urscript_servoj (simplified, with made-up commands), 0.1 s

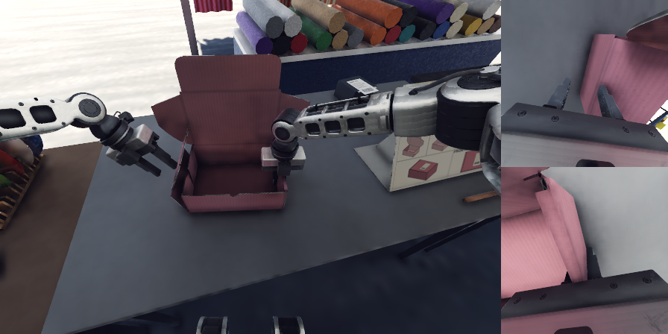R joints 85 17 -117 77 92 -61 58, 480 -86 20, 0 0 -100, 4 -100 0, 9. L joints 86 58 -108 90 116 -55 22, 464 234 98, 2 -48 -88, 4 -88 48, 51. Torso joints 428. Base. Head 0 50. Camera 116 0 516, 64 0 -77, 0 -100 0
right: servoj([1.4854, 0.3019, -2.0463, 1.3409, 1.6042, -1.0673, 1.0063])
right: rq_move(233)
left: servoj([1.5045, 1.0089, -1.8782, 1.5743, 2.0241, -0.9628, 0.3885])
left: rq_move(138)
set_torso([0.428])
set_base([0.000, 0.000, 0.0000])
set_head([0.0009, 0.8742])

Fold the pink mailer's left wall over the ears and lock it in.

right: servoj([1.4806, 0.2993, -2.0461, 1.3402, 1.6024, -1.0590, 1.0066])
right: rq_move(238)
left: servoj([1.5306, 0.9377, -1.8949, 1.6098, 1.9506, -0.9515, 0.5299])
set_base([0.000, 0.000, -0.0001])
